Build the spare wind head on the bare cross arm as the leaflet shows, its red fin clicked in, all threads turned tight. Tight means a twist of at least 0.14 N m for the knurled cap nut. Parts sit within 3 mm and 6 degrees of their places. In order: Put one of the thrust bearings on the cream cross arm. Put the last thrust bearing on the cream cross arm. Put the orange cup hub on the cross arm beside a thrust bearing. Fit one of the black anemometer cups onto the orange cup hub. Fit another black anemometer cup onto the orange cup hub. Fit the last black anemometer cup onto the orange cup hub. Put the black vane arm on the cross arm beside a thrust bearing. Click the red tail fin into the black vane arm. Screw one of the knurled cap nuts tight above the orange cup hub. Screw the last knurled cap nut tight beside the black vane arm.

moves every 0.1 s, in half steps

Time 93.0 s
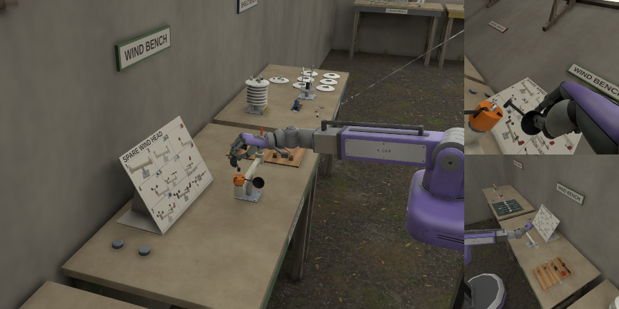C525 R503678628429569488433428483000t517543621i523559622m507551622r492529564l483531556e578659629

R502512502
R502504500500498500500
hold
hold
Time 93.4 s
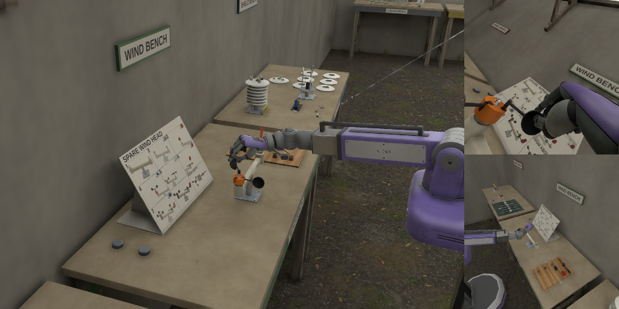C525 R503680628429570487433428482000t517543621i523558622m507551622r492529564l483531556e577660630

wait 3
R502498500502502500500
R502498498504504503500
R502500498
R502504498
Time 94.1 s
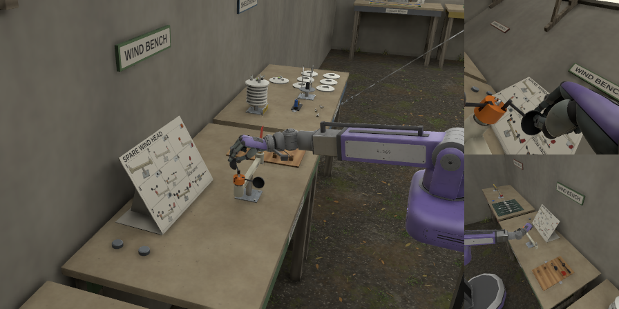C525 R503680628429569489433428482000t517543621i523558622m507551622r492529564l483531556e578661629

R502508500
R502508500
R502508500
R502508500
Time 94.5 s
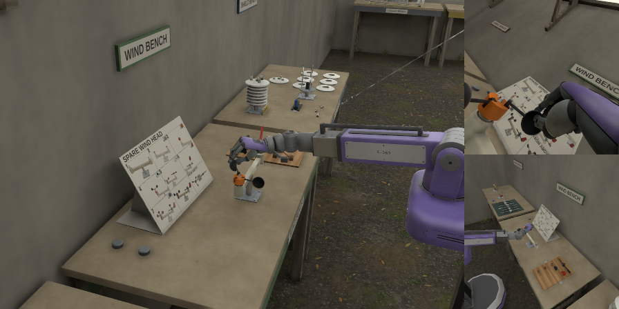C525 R503682628428569489433428482000t517543621i523558622m507551622r492529564l483531556e578662629

R502508500
R502508500
R502508500
R502506500
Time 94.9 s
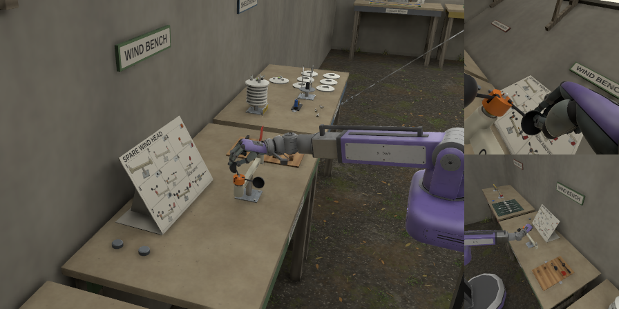C525 R503684628428569489433428482000t517543621i523558622m507551622r492529564l483531556e578664629

hold
R502500500
hold
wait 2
Rt496507497i499497499m499496498r500500499
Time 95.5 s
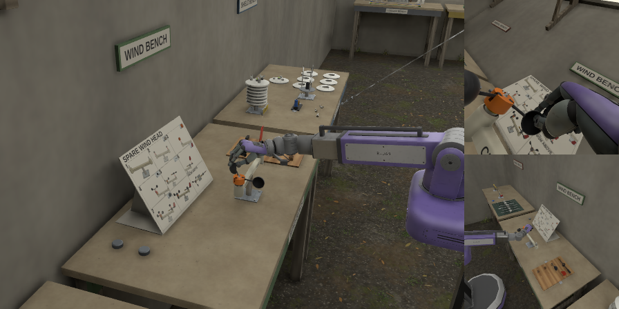C525 R503684628428569489433428482000t517543621i523558622m507551622r492529564l483531556e578664629

Rt501500500i500501500m500499500r500499500l501500500
Rt500499500m500501500r499500500l500500499
Rr500500499l499500500
Rt499499500i500501500m500501500r500501500l500500501
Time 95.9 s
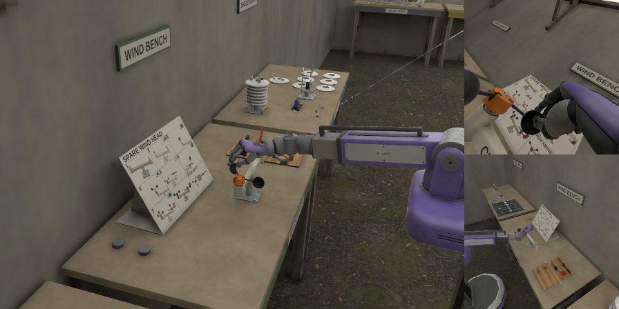C525 R503684628428569489433428482000t518541621i523560622m507552623r492528564l482531556e578664629

R502498500t499499500i500501500m500502500l500500501
Rt498495500i500505500m500506500r500500501l501500501
Rt497487500i500510501m500515500r500500505l500501504
R502498500501502494500t497483500i500514501m500518499r500499506l500500506
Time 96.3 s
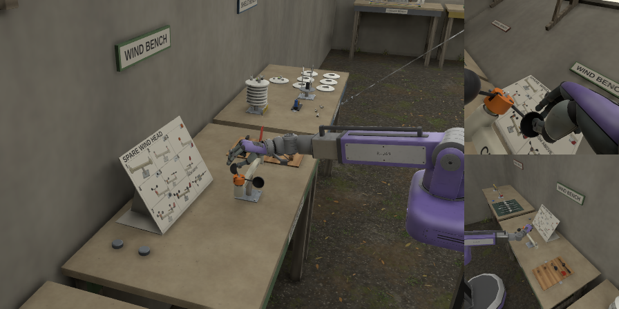C525 R503684628429569489433428482016t516533621i523567623m507562623r492529567l483532558e578664629

R502498500502506488500t499487501i500512501m500513500r499502509l500500510
R504498501504512480500t500494500i500507500r499502508l499501507
R506500501505516474500i500502500m500501501r499501503l500500504
R508500501504520470500i500499500r500501503l500501502
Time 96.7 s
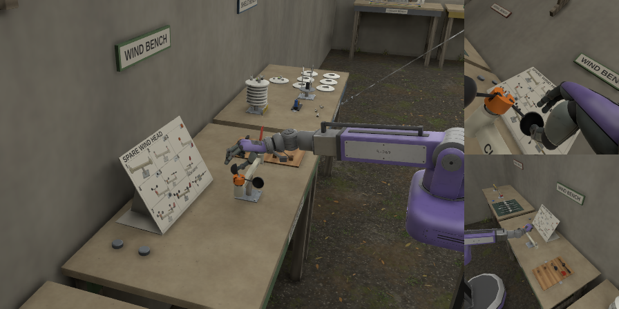C525 R504685628439579497422439487034t515525622i523576623m507572623r491530575l482532566e577659626

R510500500504522468500i500498500r500501503l500500504
R512500500502524466500i500497500
R514500501502526468500
R516500503500528469500i500497500
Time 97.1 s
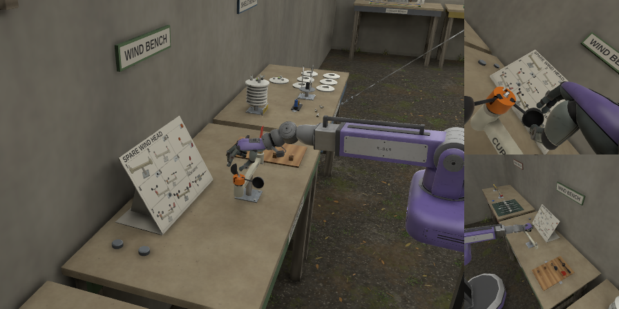C525 R507686628458591506409458500033t515524621i523573623m507571623r491531578l482532570e576651619

R518502501498528469500
R520502502497528471500
R520502500497530471500
R521500498495532473500
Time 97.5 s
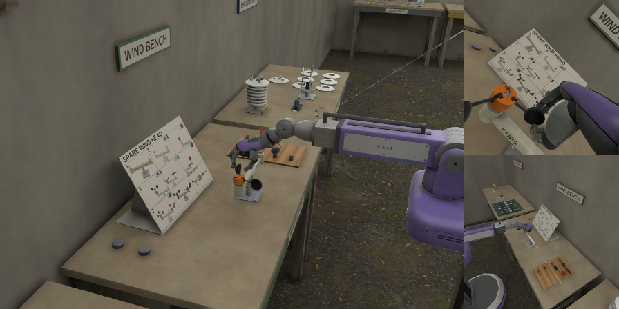C525 R511687628479597510405477519032t515524621i523572623m507571623r491531578l482532570e573644613

R521500498495534475500
R523500496494534477500
R525500495492534478500
R526500493492536480500
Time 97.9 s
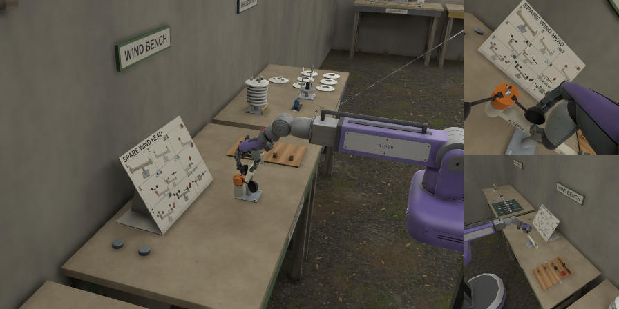C525 R516687627496600508410493542032t515524621i523571623m507571623r491531578l482532570e569640608

R526500491493536484500
R525498484496538491500
R526498482497540495500
R526498480498540498500
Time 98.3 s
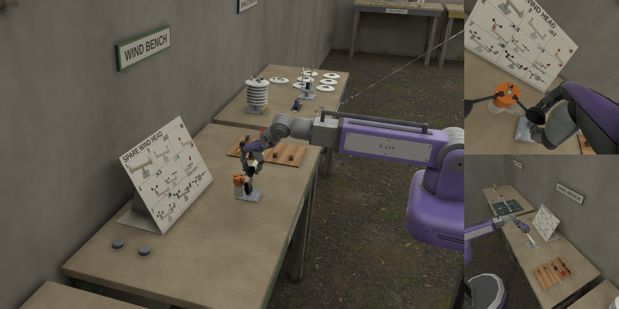C525 R521687624503600504424500565032t515524621i523571623m507571623r491531578l482532570e567638601

R524498482498540498500
R522498480500540498500
R518500479500542500500
R517500477500542500500
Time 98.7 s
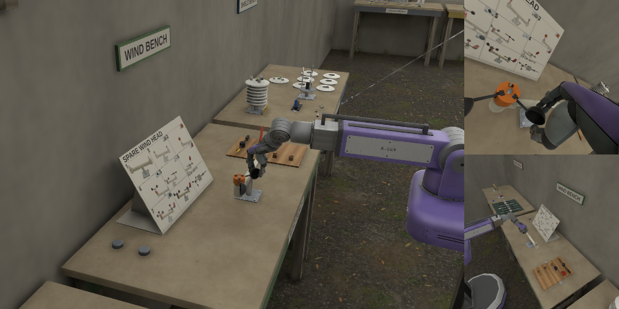C525 R525688620505600503445500584032t515524621i523571623m507571623r491531578l482532570e566638593

R515498476500540500500
R514498478500540500500
R513498476500540500500
R511500476500542498500
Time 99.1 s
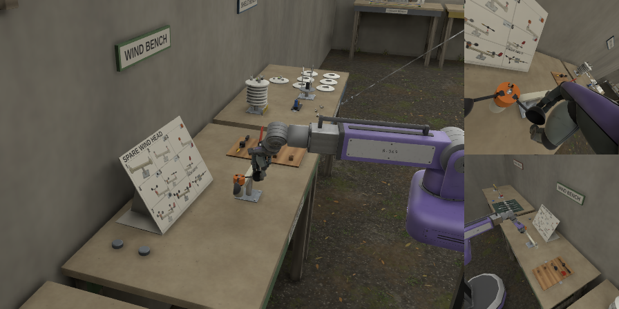C525 R527687615505600502470500595032t515524621i523571623m507571623r491531578l482532570e562638586

R509500473498540498500
R507498475498540500500
R505498474500540500500
R503498474500542498500
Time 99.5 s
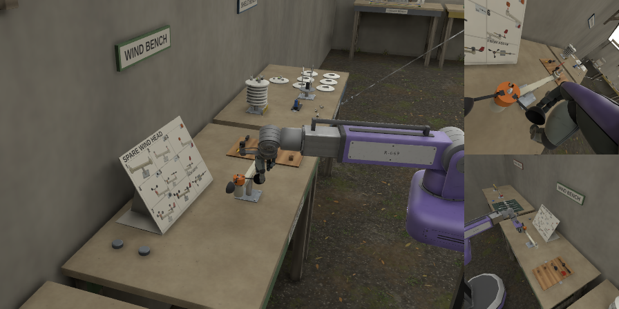C525 R528688610505600500498500600032t515524621i523571623m507571623r491531578l482532570e556638581

R501498474500540498500
R499498475498540500500
R498498477498536500500
R497498481500528500500
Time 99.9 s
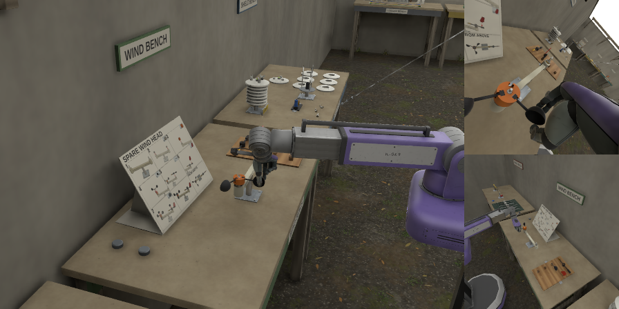C525 R528687604506600498524500597032t515524621i523571623m507571623r491531578l482532570e548638577

R498498487500520500500
hold
R502498500498504500500
hold
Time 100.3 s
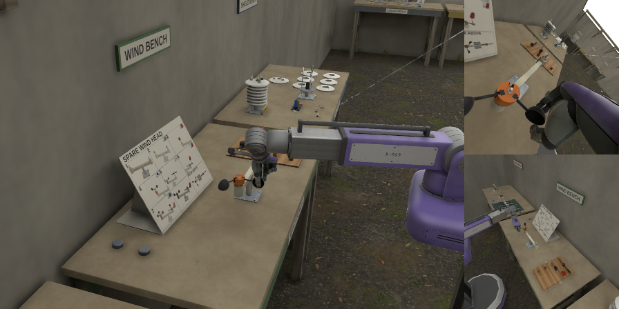C525 R527687603505600498531500595032t515524621i523571623m507571623r491531578l482532570e545637576

hold
R502486502
R502470502
R502458502
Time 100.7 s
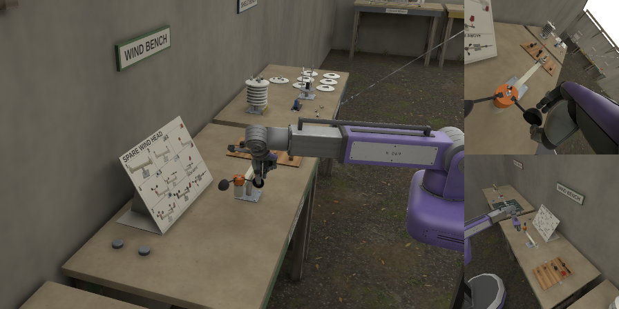C525 R527684603505600498531501595032t515524621i523571623m507571623r491531578l482532570e545635576

R503454505500496500500
R507452518502490500500
R510454534504484499500
R514460558508478500500
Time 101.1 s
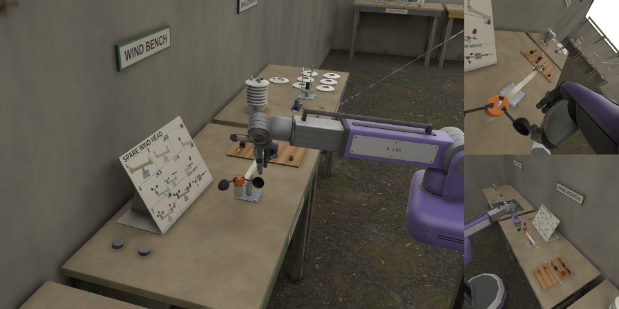C525 R528675608506600500523499597032t515524621i523571623m507571623r491531578l482532570e547628578

R518468579512472500500
R520476597516468501500
R520482610520464502500
R521490614522464502500
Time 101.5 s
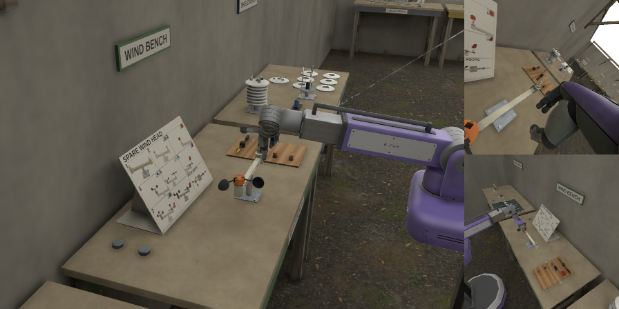C525 R531671627505599512501488599032t515524621i523571623m507571623r491531578l482532570e556626588

R520496618522464504500
R520502618519464506500
R520506618519462508500
R519508616519462508500
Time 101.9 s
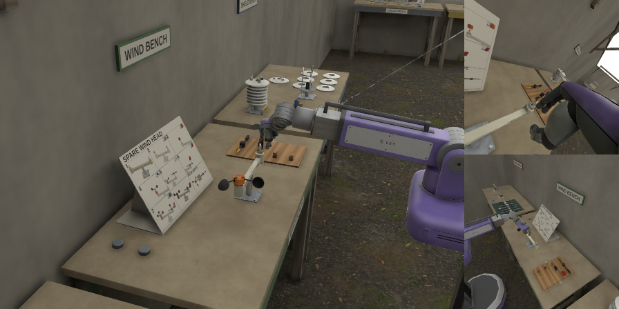C525 R535671651497597524477476594032t515524621i523571623m507571623r491531578l482532570e569631603

R519512616519464508500
R519514617519464510500
R518518619518464512500
R517520617518462514500
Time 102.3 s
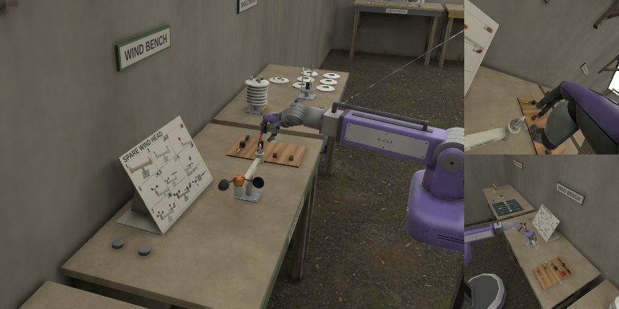C525 R537674674485593533456464582032t515524621i523571623m507571623r491531578l482532570e581637621

R517522615518462514500
R517524617515462515500
R515526615513464515500
R516524601513470515500
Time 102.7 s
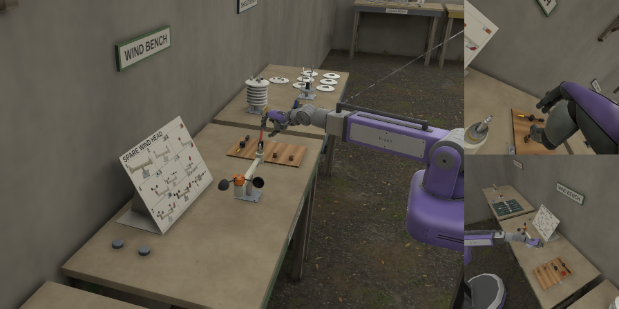C525 R539679696468588536441452565032t515524621i523571623m507571623r491531578l482532570e592646643

R514522586512476514500
R512520576510478512500
R510522577508478512500
R510526577508478512500
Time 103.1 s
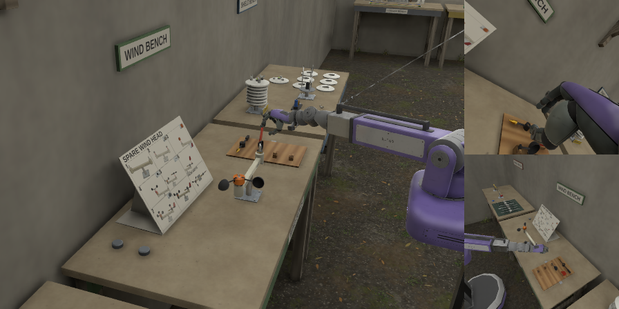C525 R541684712456583535436444552032t515524621i523571623m507571623r491531578l482532570e598654661

R509526579508476514500
R510534587508472514500
R510542600507468516500
R511556602508470514500
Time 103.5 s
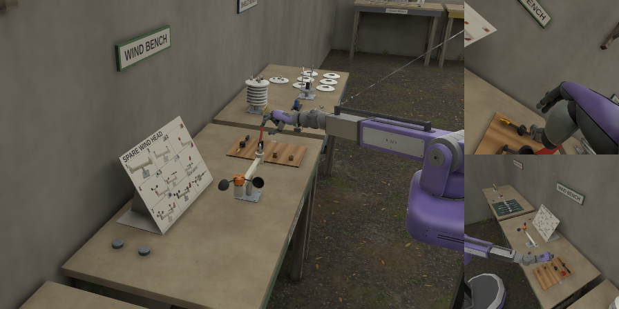C525 R542691730442576529433435536032t515524621i523571623m507571623r491531578l482532570e604664684

R511562594506472511500
R509568571503478507500
R505566550502482502500
R503554525500490500500
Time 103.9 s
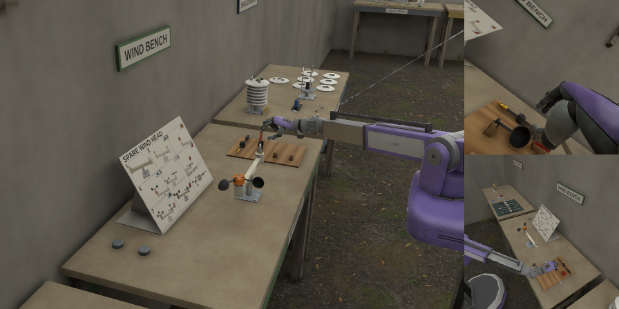C525 R543705743435573521431432525032t515524621i523571623m507571623r491531578l482532570e607679706

R502538511500494500500
R502520500
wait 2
R500498498
hold
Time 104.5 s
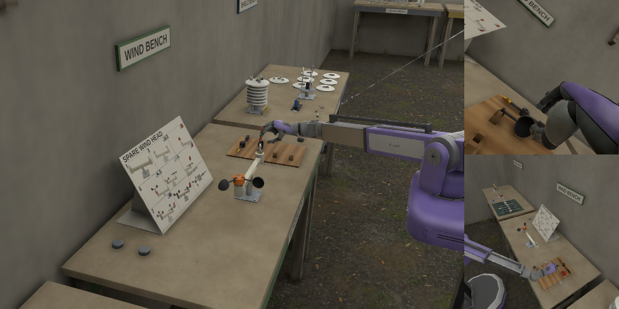C525 R544709744435573520431432524032t515524621i523571623m507571623r491531578l482532570e607684709

hold
hold
R498498498
R499498496
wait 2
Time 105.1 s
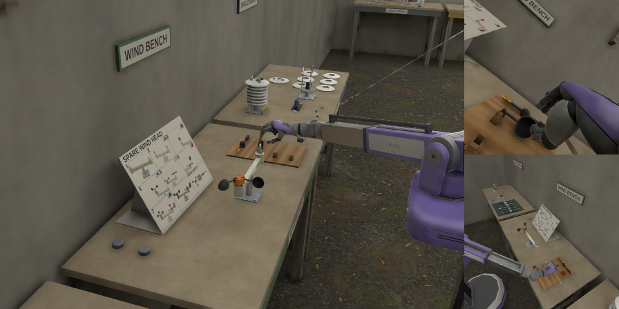C525 R543709743435573520431432524032t515524621i523571623m507571623r491531578l482532570e607684708

hold
R493506503t500502501i500496500m500496500
R485514503t500503501i500494500m500494500
R477520506t500504501i500494500
R477522506t500505500i500494500m500494500
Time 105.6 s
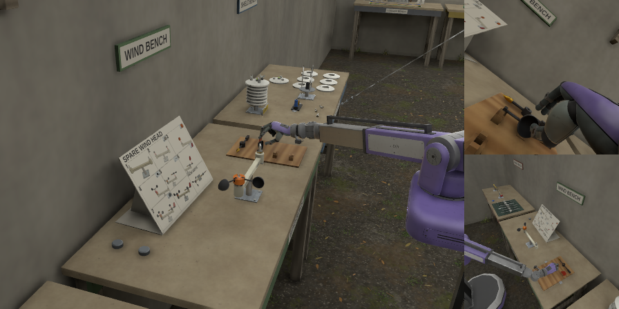C525 R541711744435573520431432524025t516527622i523566623m507566623r491531578l482532570e604686709

R480520506500500498500t499505500i500494500m500494500
R485514503t499506499i500494499m500494499
Rt500505500i500495499m500494500
R498500500t500505500i500496499m500494500
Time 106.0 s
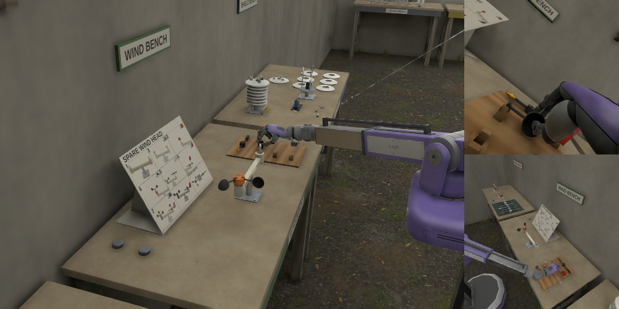C525 R537715745436574520430433524012t515533622i523560622m507559623r491531578l482532570e601689711

Rt500504500
Rt500504500i501500500m500494500
Rt500505500i500501501
Rt500505500
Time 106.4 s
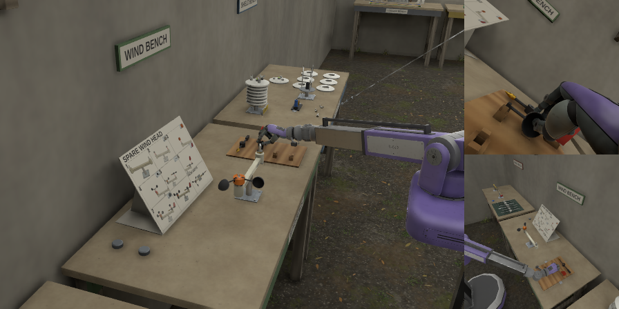C525 R537715745436574520430433524004t515537622i524558622m507554624r491531578l482532570e601689711

Rt500501499m499499499
Rt500500499i500497499
Ri500496499
hold
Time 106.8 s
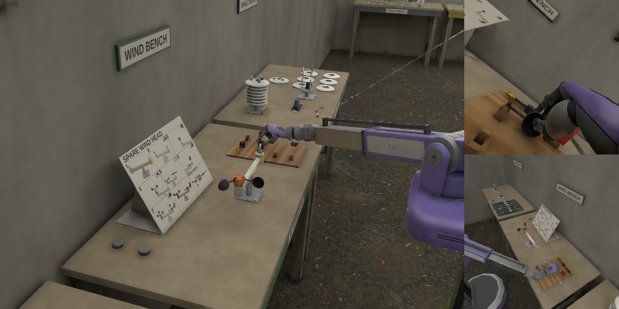C525 R537715745436574520430433524003t515538622i524557622m506554623r491531578l482532570e601689711

Rt500502499i500506501
Rt501509497i499503501m500496498r500500498l501500499
Rt502517493i499498499m500492496r500499496l501499497
Rt501514495l502499496
